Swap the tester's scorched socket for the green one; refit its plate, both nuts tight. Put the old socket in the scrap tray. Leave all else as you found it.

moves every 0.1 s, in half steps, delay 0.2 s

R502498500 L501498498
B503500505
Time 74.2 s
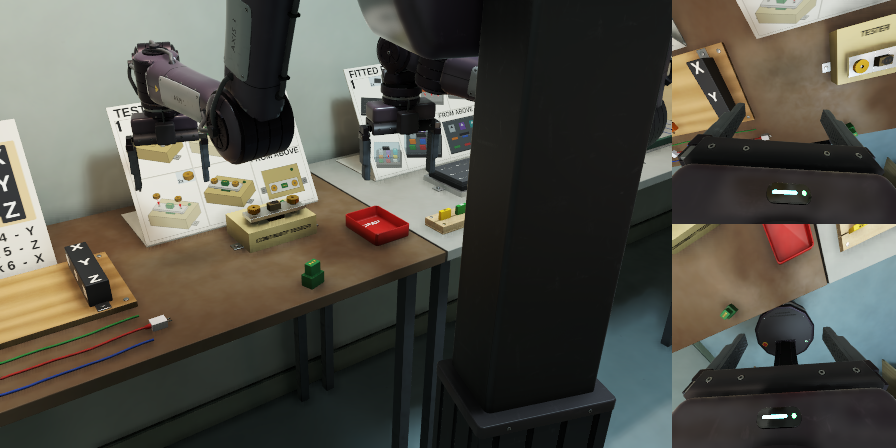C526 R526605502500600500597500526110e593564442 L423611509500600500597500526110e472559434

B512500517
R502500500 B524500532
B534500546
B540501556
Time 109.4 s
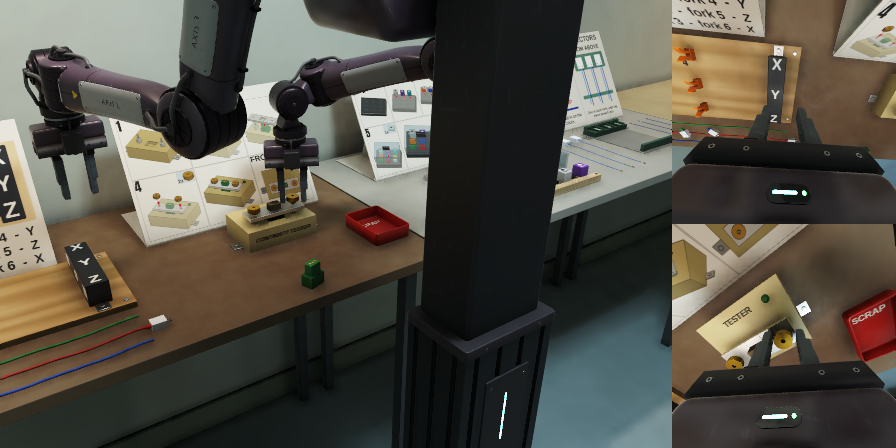C526 R475637547500600500600500491033e550556513 L385610495500600500584500555036e456560440

R502498500500522500500
hold
hold
R502498500500496502482
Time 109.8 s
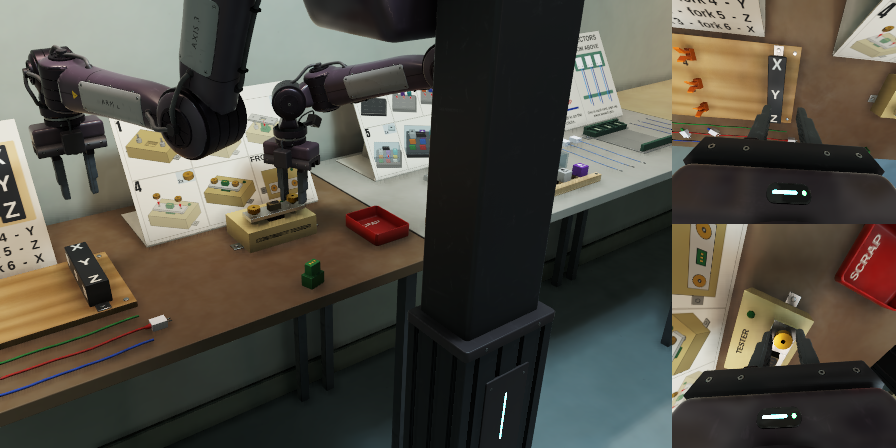C526 R475637547501600499589499454033e550557510 L385610495500600500584500555036e456560440

R502498500500494502500
R503498497500490500500
R504498499500480500500
R504498499500446500500
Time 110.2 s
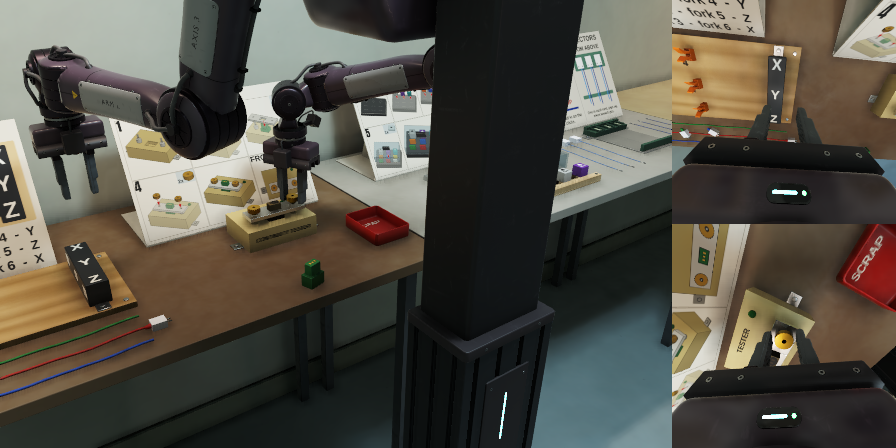C526 R475637547500600500590500456026e550557510 L385610495500600500584500555036e456560440

R504498499500410500500e490480544 L504498499
R504498499500394500500
R504498499500392500500
R504498499500392500500
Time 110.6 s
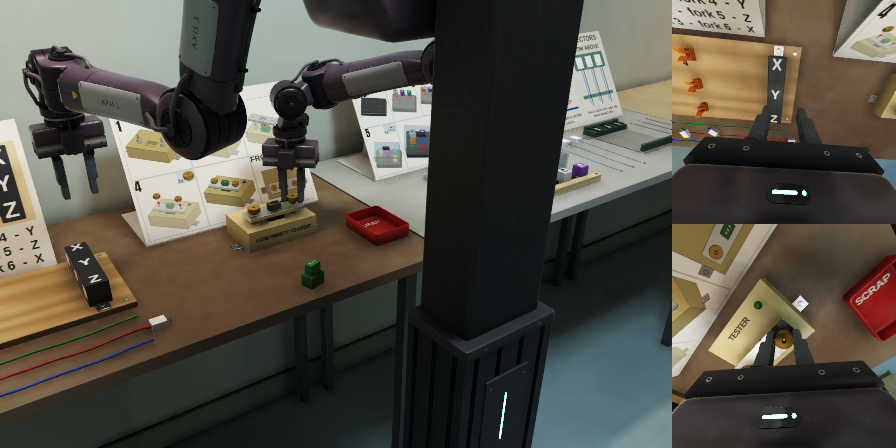C526 R475637547500600500600500504024e549554517 L385610495500600500584500555036e456560440

R506496499500392500500
R506496499500392500500
R506496499500392500500
R506496499500392500500e487468536
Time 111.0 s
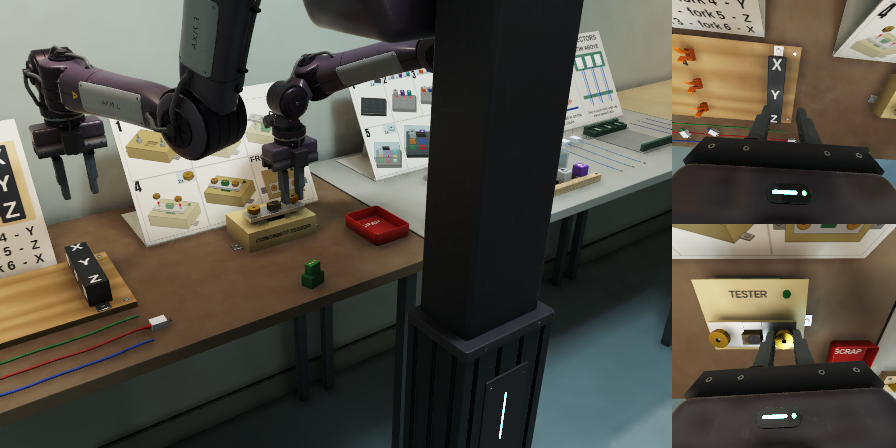C526 R474637547500600500565500576024e548549526 L385610496500600500584500555036e456560440

R506496499500390500500
R506496500500392500500
R506496500500392500500
R506496500500392500500
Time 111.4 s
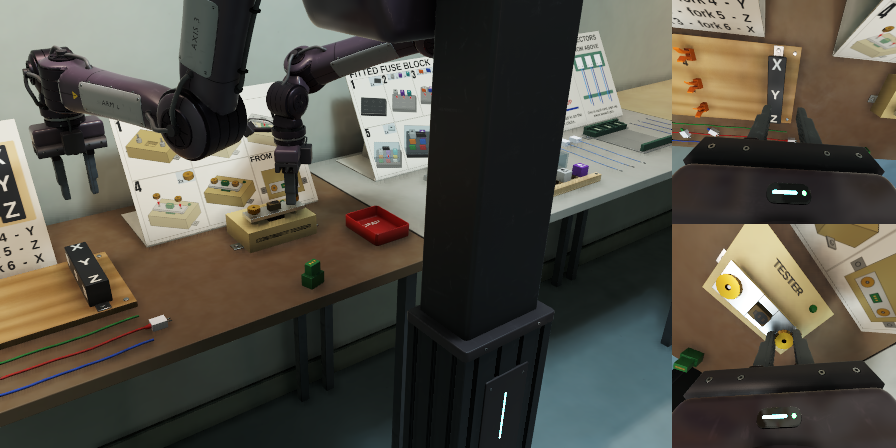C526 R474637547500600500487500599024e545543532 L385610495500600500584500555036e456560440

R506494500500392500500
R506494500500390500500
R506494500502390500500
R504494501502392501500
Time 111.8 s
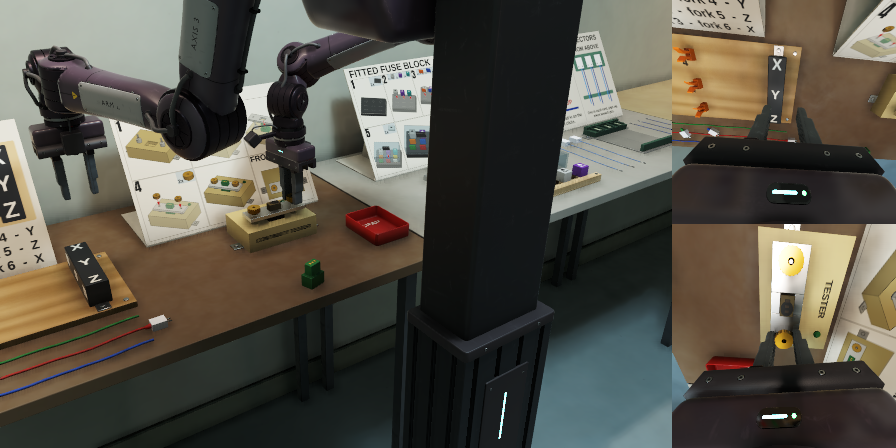C526 R475637547500600499418501558024e543538537 L385610495500600500584500555036e456560440

R504494501500392500500
R504496501500392500500
R504496501500392500500
R504496501500392500500
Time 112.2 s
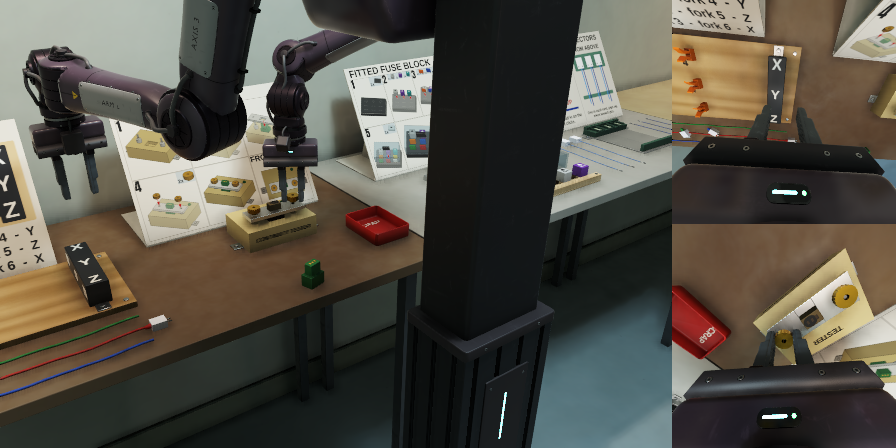C526 R475636547500600500402500479024e541532540 L385610495500600500584500555036e456560440

R504496501500398500500
R504498499500436502500
hold
hold
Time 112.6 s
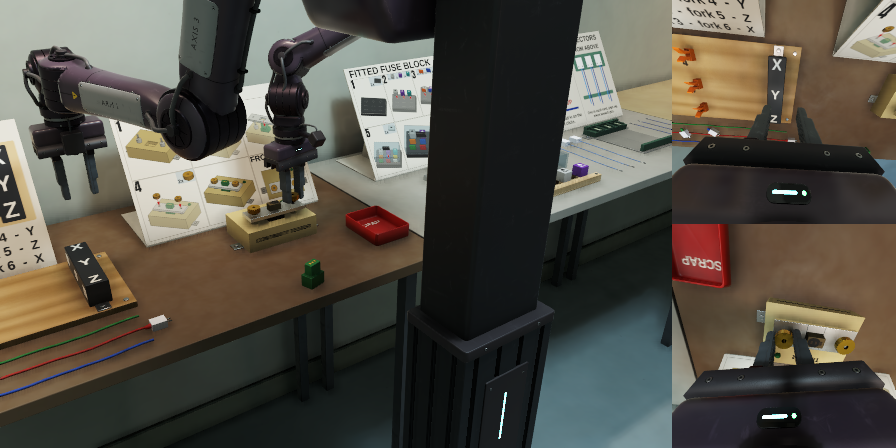C526 R475636547501600500444500417024e539528542 L385610496500600500584500555036e456560440

hold
R504476501
R510460506502506500500
R530468519500538500500
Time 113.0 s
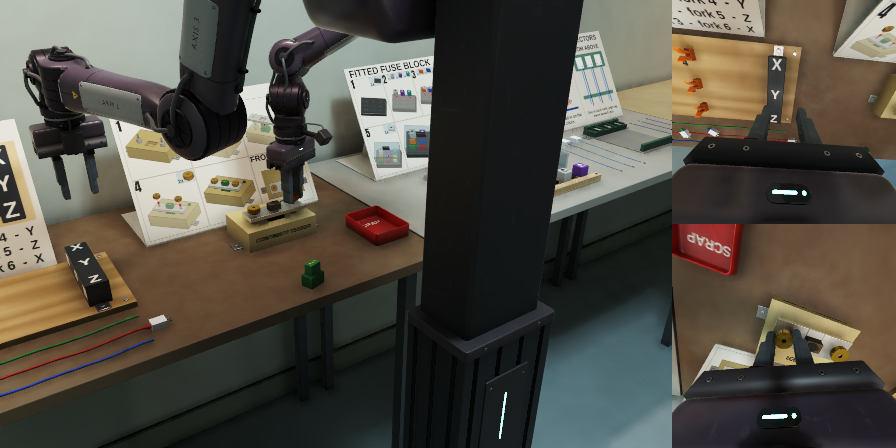C526 R475636547500600500447500415024e539527543 L385610495500600500584500555036e456560440

R551484530500570500500
R564494539500586500500
R564498539500588500500
R559506537500588500500e547510505
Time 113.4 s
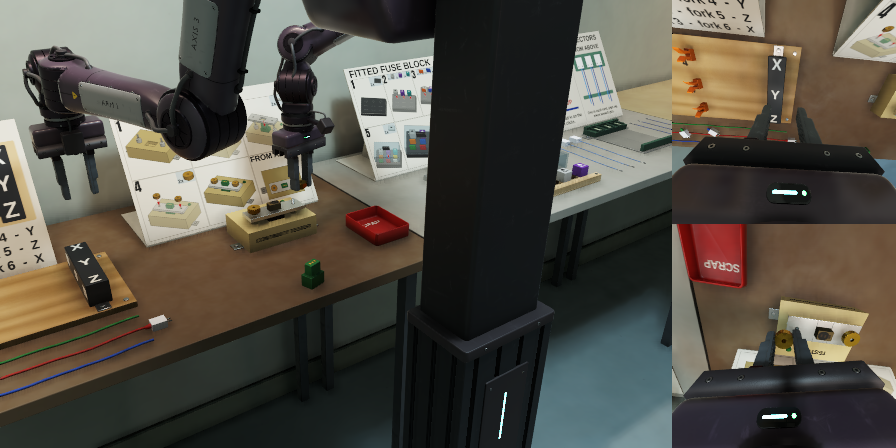C526 R483630552500600500421500439024e551527548 L385610496500600500584500555036e456560440

R549516529500588500500
R531534517500588500500
R515552509500586500500
R507564502502586500500
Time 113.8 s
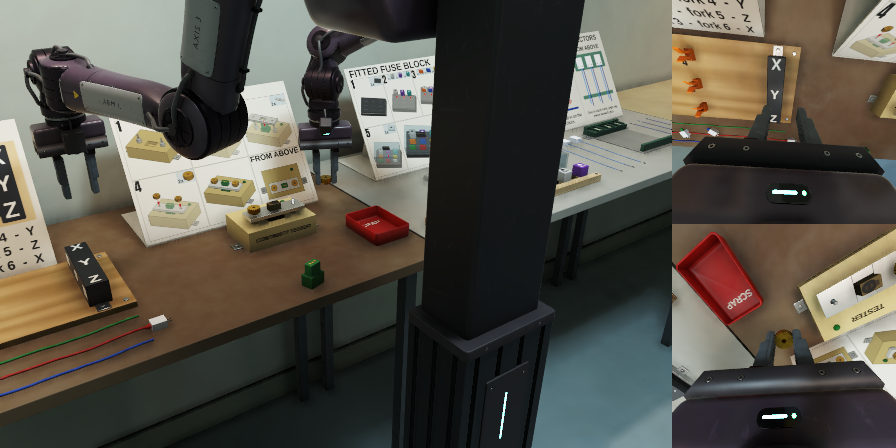C526 R494633560500600500400500503024e560531547 L385610496500600500584500555036e456560440

R501566498502586500500
R501558498502576500500
R501548498500560502500
R504534499500536502500
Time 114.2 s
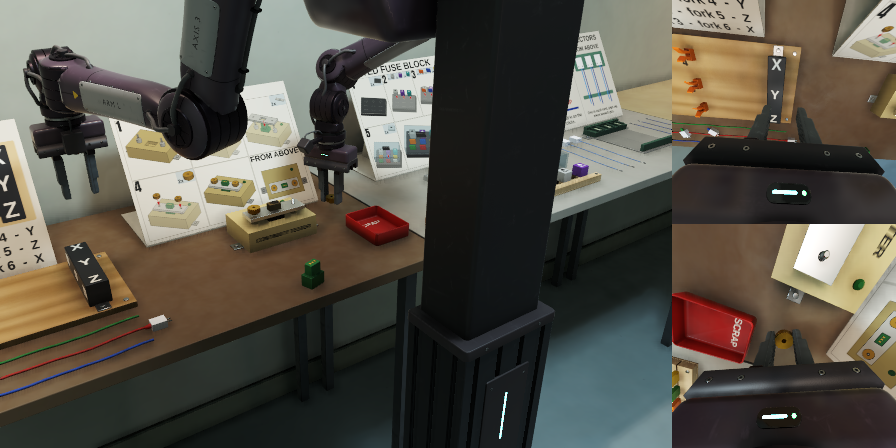C526 R495647561501600500422501563024e555540539 L385610496500600500584500555036e456560440

R504520499
hold
R502500500
hold
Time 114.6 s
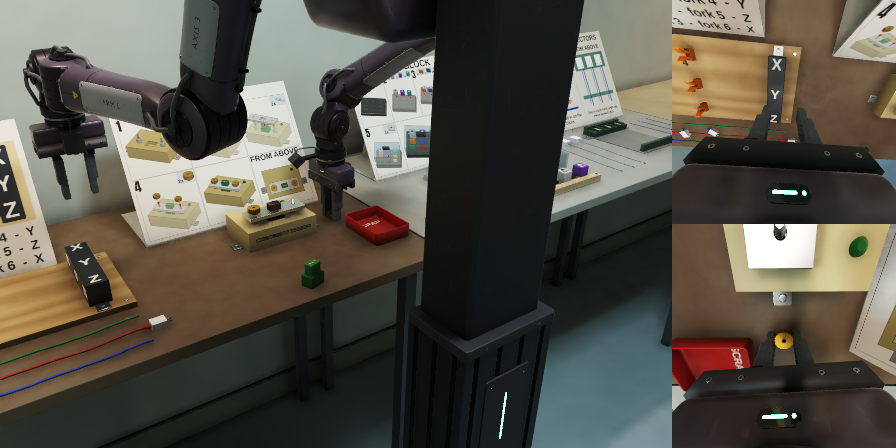C526 R495654561500600500439500579024e553542537 L385610496500600500584500555036e456560440

hold
R501500498500500500518
hold
hold
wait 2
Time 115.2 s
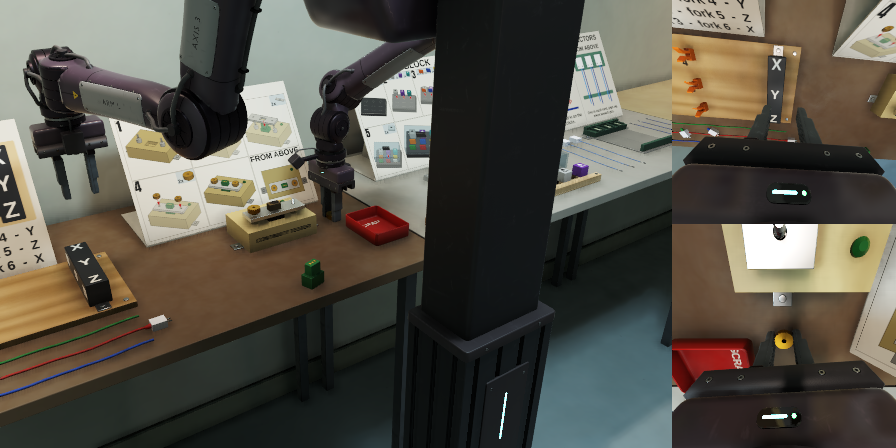C526 R495654561500600500438500579024e553542536 L385610496500600500584500555036e456560440

hold
R502494500
R502478500
R502458500
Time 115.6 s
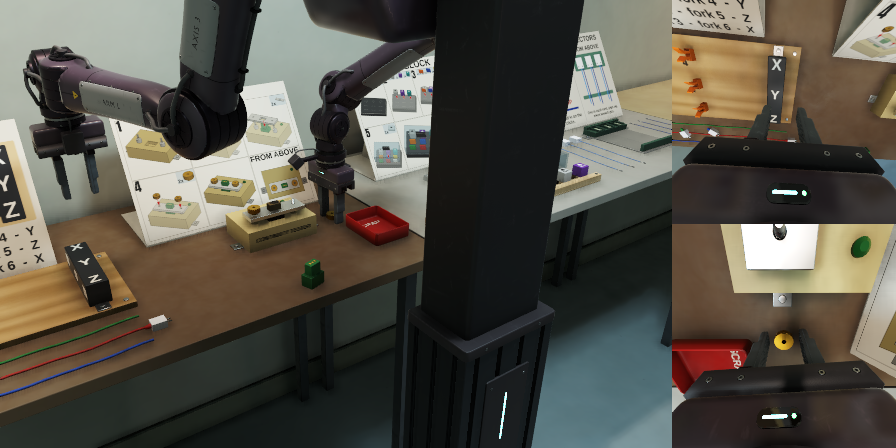C526 R495654561500600500438500579042e553542536 L385610496500600500584500555036e456560440

R504438499
R508426498
R523424500500502500500
R544430501500506500500
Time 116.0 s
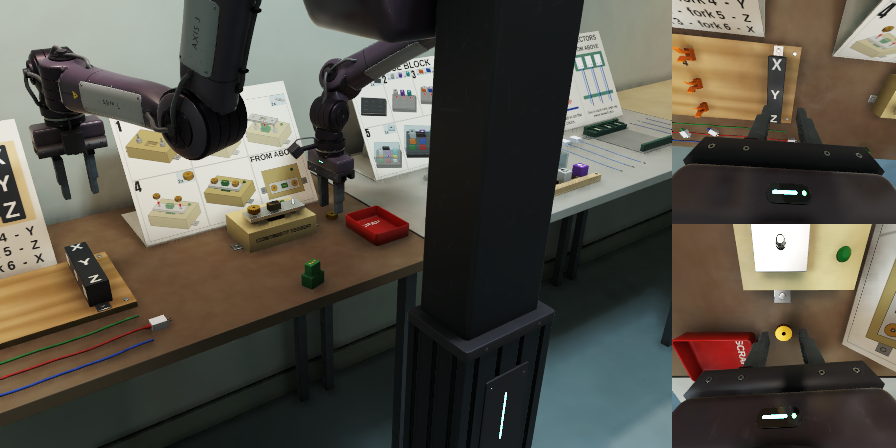C526 R495644561500600500438500579042e560539541 L385610496500600500584500555036e456560440

R567446506500508500500
R582464506498510500500
R573480504498510499500
R552488501500506498500
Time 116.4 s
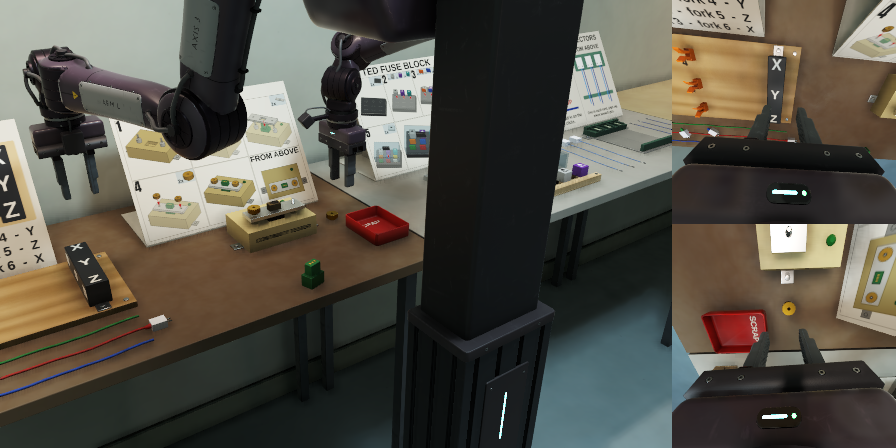C526 R506631562500600501442499581042e577536544 L385610496500600500584500555036e456560440

R525494500
R508496500500502500500
R501498498
hold
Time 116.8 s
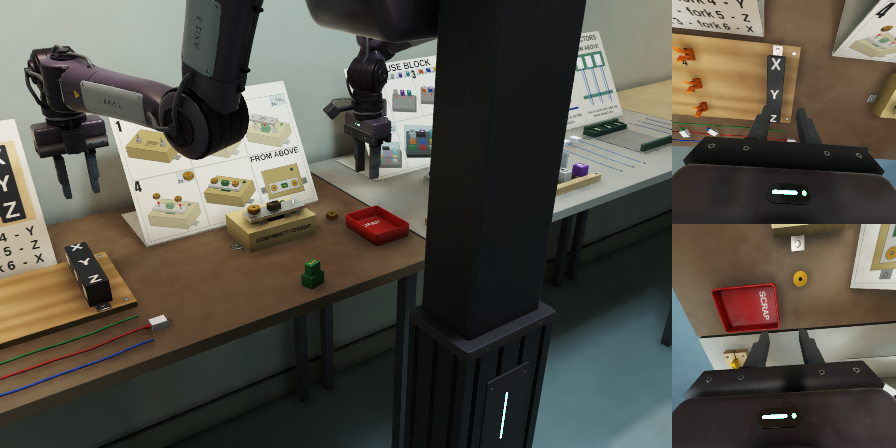C526 R515628563500600500445500584042e583534544 L386610496500600500584500555036e456560440

hold
hold
hold
R500500498
hold
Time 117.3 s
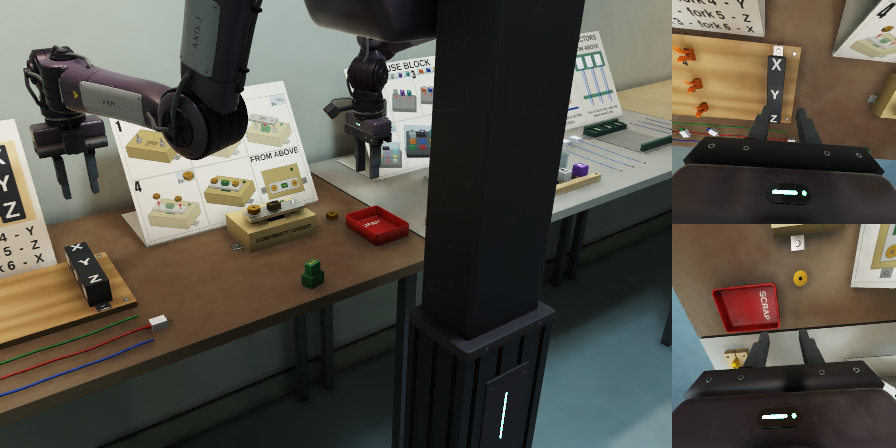C526 R515628563500600500446500584042e583534544 L385610496500600500584500555036e456560440

hold
hold
L502498500
L502496510500504502500
L504494526503510505500
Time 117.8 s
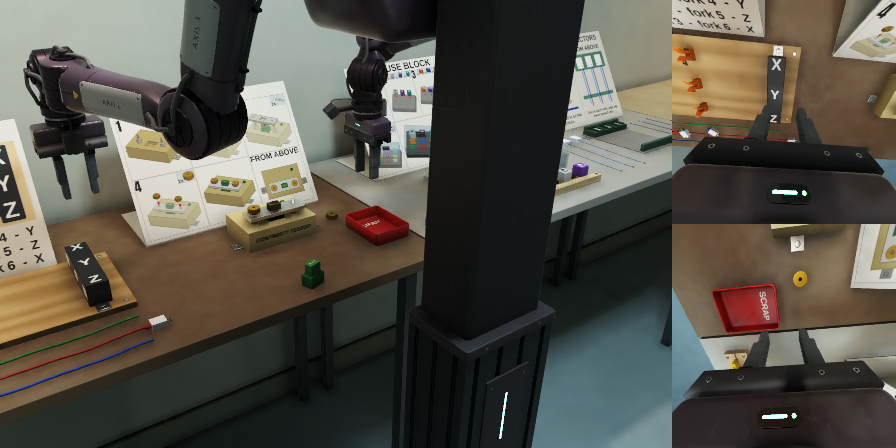C526 R515628563500600500446500584042e583534544 L385610496500600500584500555036e456560440

L507490546506518507500
L512486565506526509500
L519482582509534512500
L529480596510540516500
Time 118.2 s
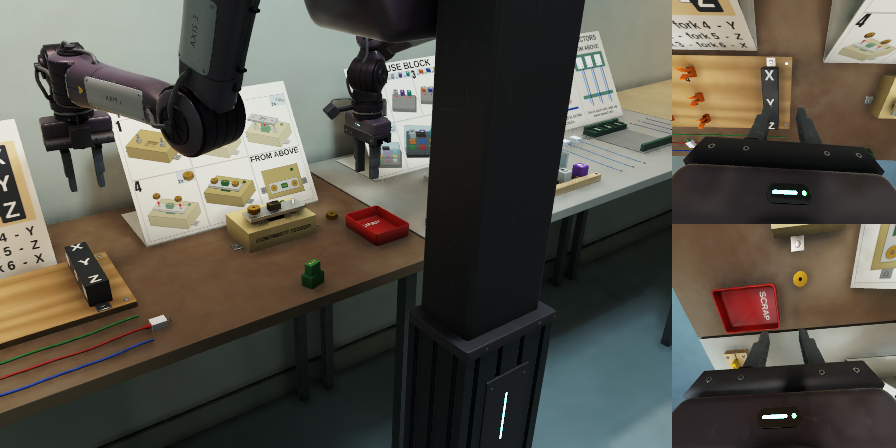C526 R515628563500600500446500584042e583534544 L387608506495600503590503544036e455559442

L540476608513546517500
L554476614513552517500
L567476619513556517500e477480531
L582476617513562517500e473478532
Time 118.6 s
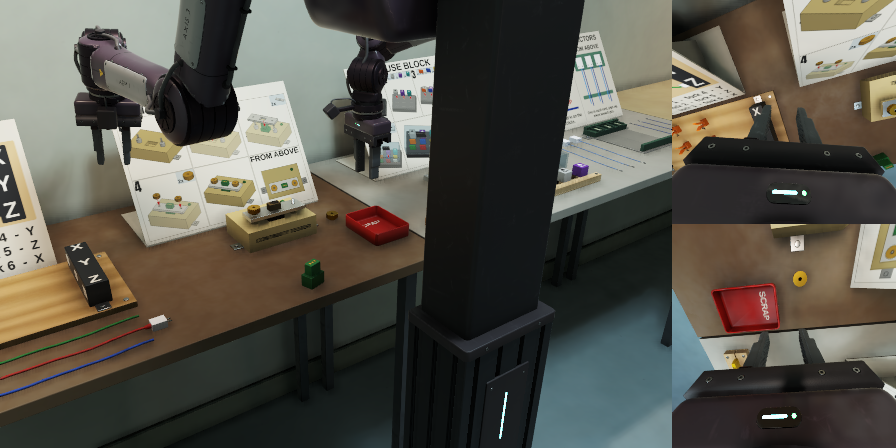C526 R515628563500600500446500584042e583534544 L395604529486598515599512511036e452557447

L596480610513566517500e477478531
L610488600512568515500e479478532
L618498583508570515500e479476532
L621508562503572514500e479474532
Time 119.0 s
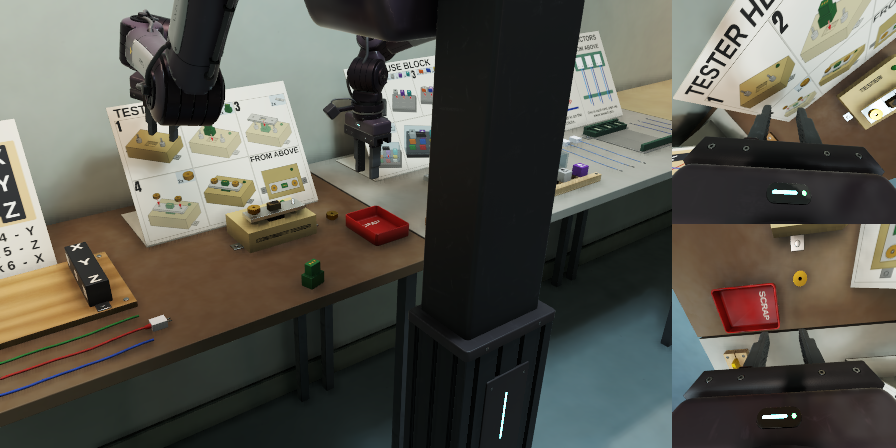C526 R515628563500600500446500584042e583534544 L415600555484594531590527465036e447552453

L620520540501570512500e479474530
L614530516497568511500e481474530
L601540493492566508500e483472529
L586546474487562507500e482472527
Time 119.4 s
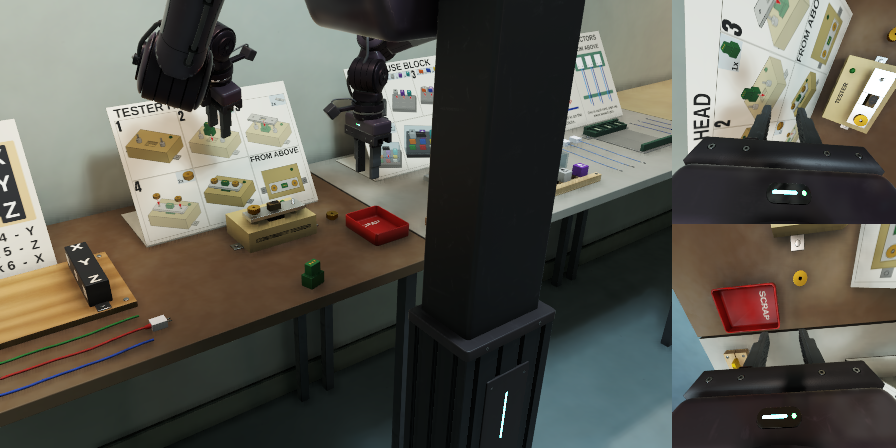C526 R515629563500600500446500584042e583534544 L441605565492593537557534425036e443547459

L567552456483558506500e484472525
L550554444481552507500e486474524
L532552438481546505500e487474522
L516548434479540505500e489476521
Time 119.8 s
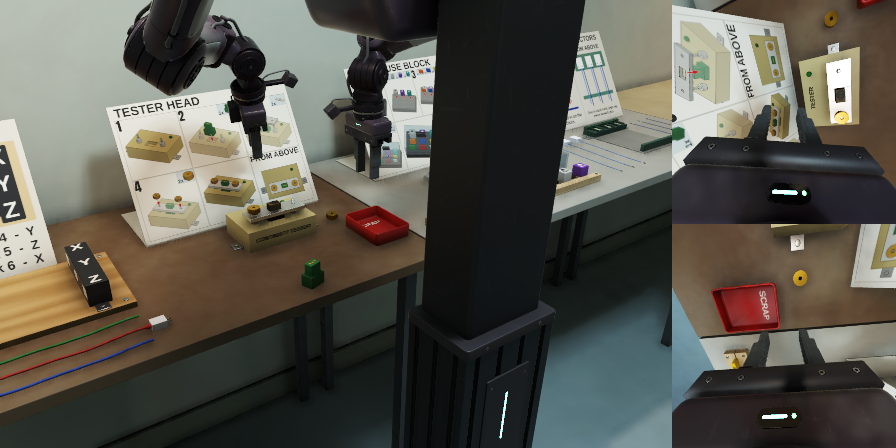C526 R515628563500600500446500584042e583534544 L457616557501596527517526405036e439542463

L502540434479534505500e490478519
L492534436479526505500e492480517
L487528441481522505500e494482516
L488522452484518504500e497486513
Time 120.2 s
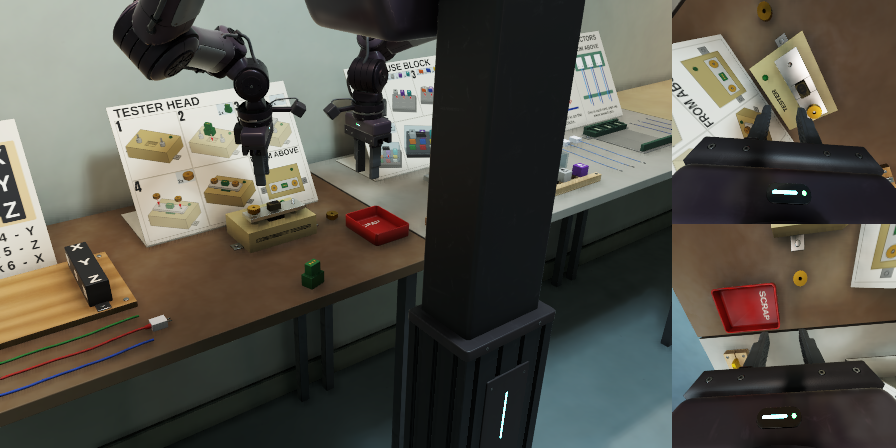C526 R515628563500600500446500584042e583534544 L459626543502599510490510401036e436538466

L488514462488512503500e499488511
L491508473492506500500
L494502485496504501500
L498500492498502500500
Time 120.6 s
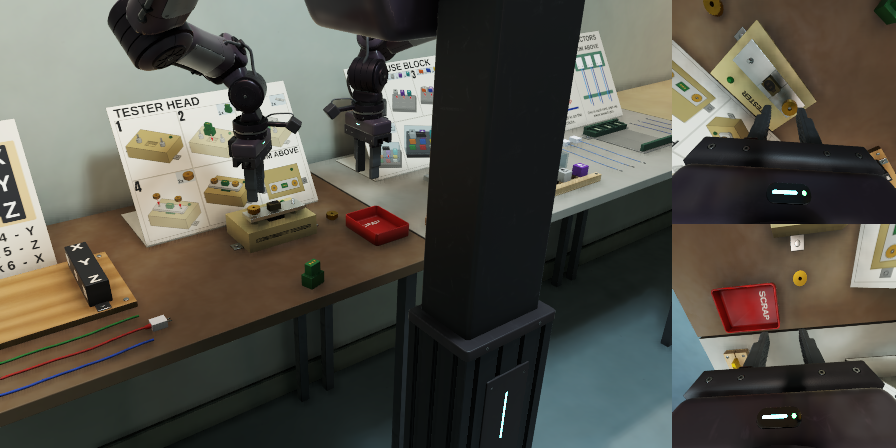C526 R515628563500600500446500584042e583534544 L456630535500600501480501402036e435536467

hold
hold
hold
hold
hold
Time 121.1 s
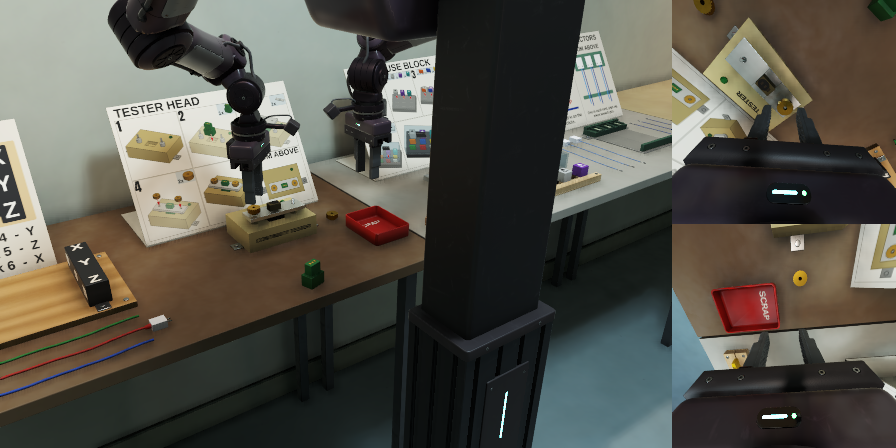C526 R515628563500600500446500584042e583534544 L456630535500600500479500402036e435536467

L499498496
hold
hold
L499498496
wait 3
L499502496500518500500
L499504496500538500500
L500506498500556500500
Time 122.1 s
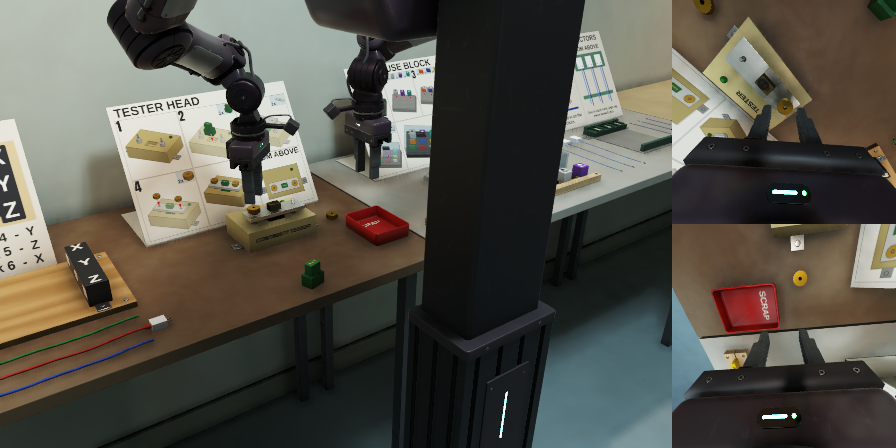C526 R515628563500600500446500584042e583534544 L455631534500600500474500403036e435535467

L499508496502570500500
L497508497502578500500
L497510497500578500500
L499514496500578500500
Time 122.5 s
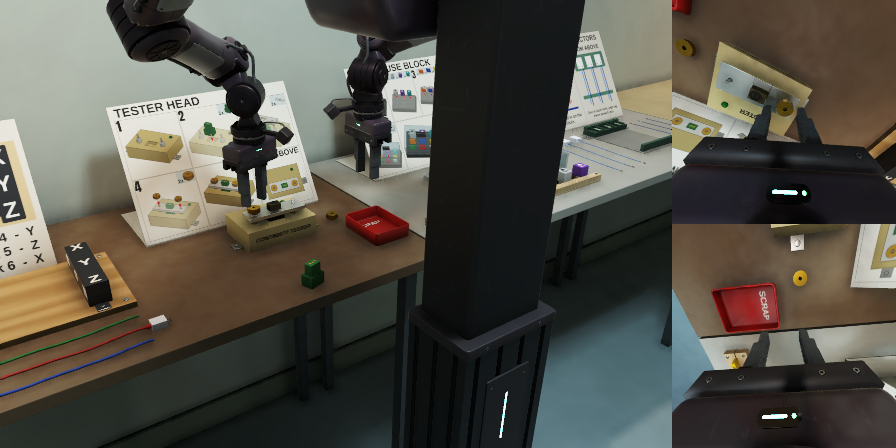C526 R515628563500600500446500584042e583534544 L455633534500600500431500428036e434533469

L499520496500576500500
L499520496502562500500
L500514498502546500500
L499506496500524500500
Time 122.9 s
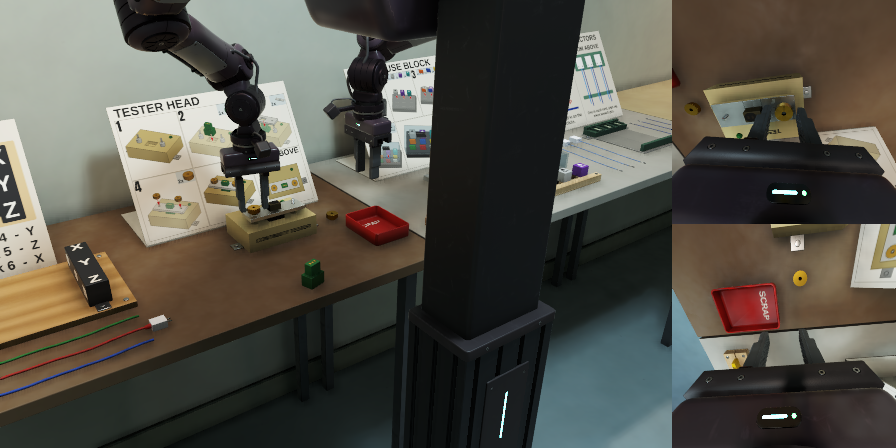C526 R515628563500600500446500584042e583534544 L455637534500600500403500475036e435530472

hold
L499500496500500500500
hold
L501498496500500500479
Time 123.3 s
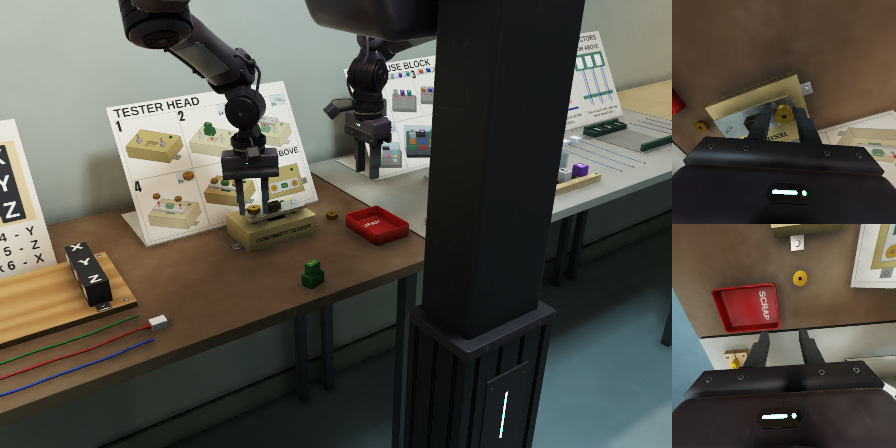C526 R515628563500600500446500584042e583534544 L455638534500600500401500485036e436530473

L501498496500498500500
L499498496500496500500
L499498496500492500500
L499498496500480500500
L500498498500446500500
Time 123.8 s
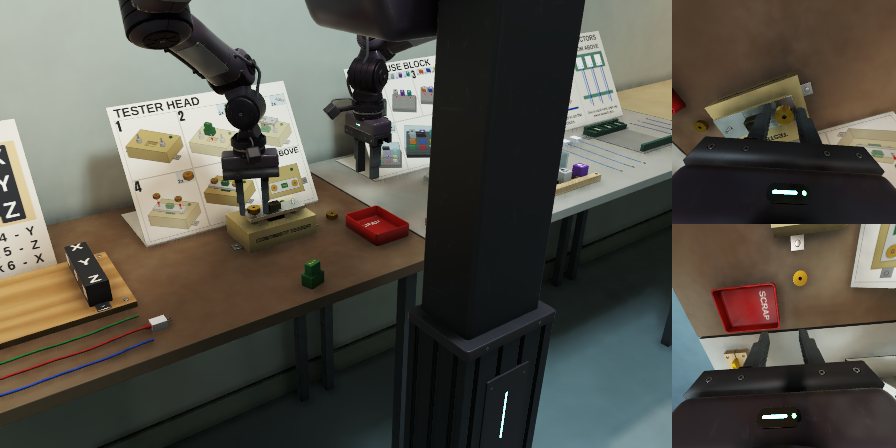C526 R515628563500600500446500584042e583534544 L455638534500600500401500483026e436530473

L500498498500410500500
L500498498500394500500
L500498498500392500500
L500498498500392502500
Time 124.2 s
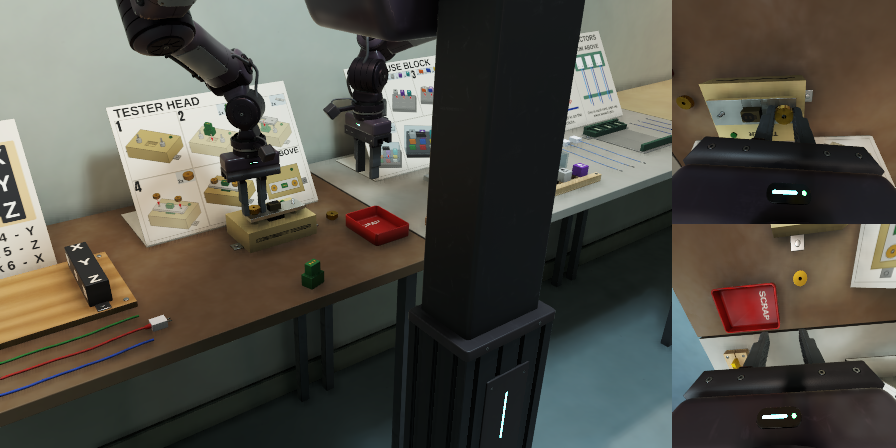C526 R515628563500600500446500584042e583534544 L455638534500600500421500439025e437534470

L500498498500392502500
L500498498500392500500
L500498498500392500500
L500498498500392500500
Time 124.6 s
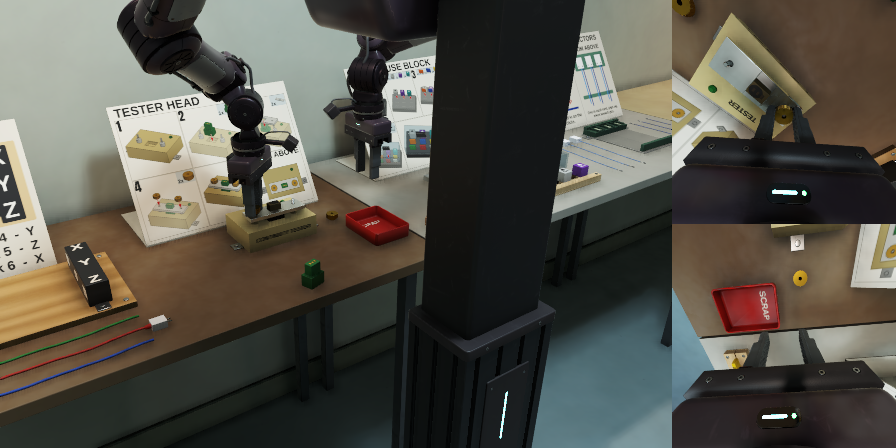C526 R515628563500600500446500584042e583534544 L455638534500600500492500400025e439539466

L501498498500392500500
L501498498500392500500
L501498498500392500500
R501498496 L500498498500392500500
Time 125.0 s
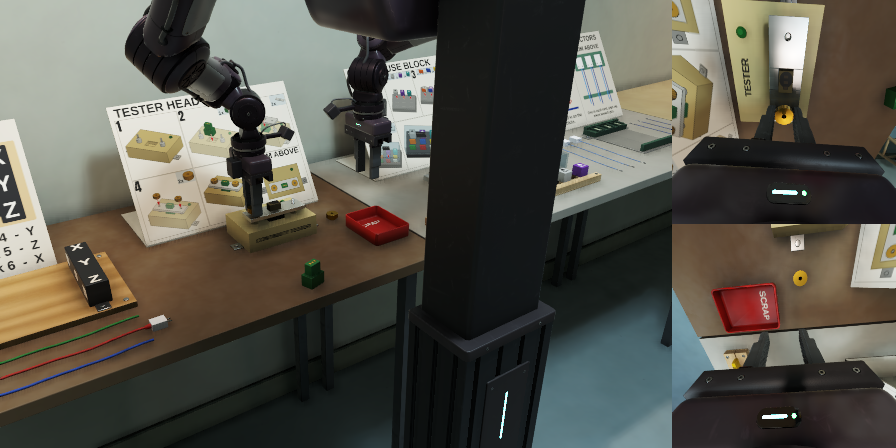C526 R515628563500600500446500584042e583534544 L455638534500600500568500426025e442545462

L500498498502392500500
L500498498502392500500
L500498498500392500500
L500498498500392500500
